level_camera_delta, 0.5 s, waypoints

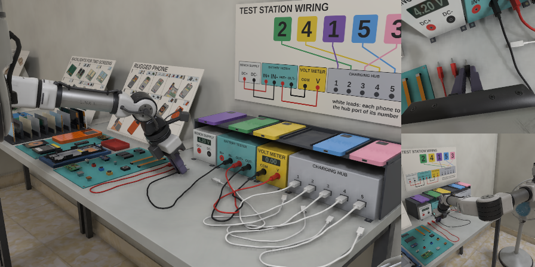R -62 391 1018, 40 87 30, 60 0 -80, 12. Camera 407, 0 27 96, 100 1 0

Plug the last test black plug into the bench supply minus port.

R502485502500499500489
